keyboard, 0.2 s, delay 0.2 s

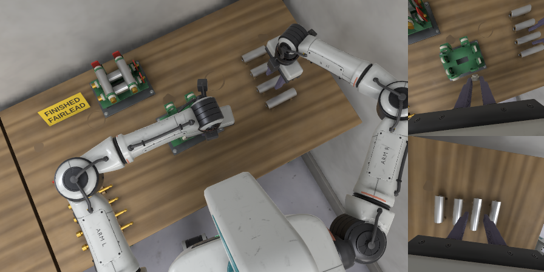R 229 1072 462, 0 100 0, 46 0 -89, 46. L 8 983 262, 2 99 12, 96 -6 28, 22. Base. Camera 1128, 0 97 24, 100 1 0

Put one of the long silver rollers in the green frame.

L> d3 f12 k2 q4 x22
